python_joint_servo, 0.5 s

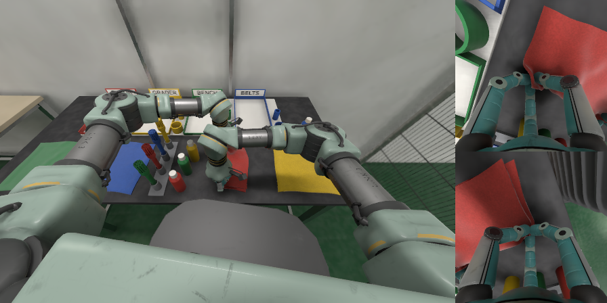R joints 75 1 -93 101 -138 112 116, 357 74 836, -7 -5 -100, -62 78 0, 1, tips 0 -10 142, 6 2 141, -9 3 142. L joints 82 24 -97 88 -128 91 -73, 548 98 836, 8 -3 -100, -37 -93 0, 1, tips 0 12 143, 6 -4 141, -5 -5 141. Torso joints 355. Base. Head 8 52. Camera 100 13 1383, 61 8 -79, 14 -99 0
right.servo_j([1.304, 0.020, -1.623, 1.771, -2.412, 1.959, 2.018])
right.gripper.move(0.001)
right.move_thumb(0.000, -0.010, 0.142)
right.move_index(0.006, 0.002, 0.141)
right.move_middle(-0.009, 0.003, 0.142)
left.servo_j([1.431, 0.420, -1.692, 1.537, -2.232, 1.581, -1.268])
left.gripper.move(0.001)
left.move_thumb(0.000, 0.012, 0.143)
left.move_index(0.006, -0.004, 0.141)
left.move_middle(-0.005, -0.005, 0.141)
torso.move(0.355)
base.move(0.000, 0.000, 0.000)
head.move(0.141, 0.908)

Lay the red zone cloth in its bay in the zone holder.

right.servo_j([1.319, 0.025, -1.615, 1.782, -2.402, 1.971, 2.019])
right.gripper.move(0.009)
right.move_thumb(0.000, 0.003, 0.133)
right.move_index(-0.014, -0.008, 0.126)
right.move_middle(0.014, -0.008, 0.126)
left.servo_j([1.443, 0.420, -1.690, 1.546, -2.225, 1.591, -1.268])
left.gripper.move(0.009)
left.move_thumb(0.000, -0.005, 0.133)
left.move_index(-0.014, 0.008, 0.126)
left.move_middle(0.014, 0.008, 0.126)
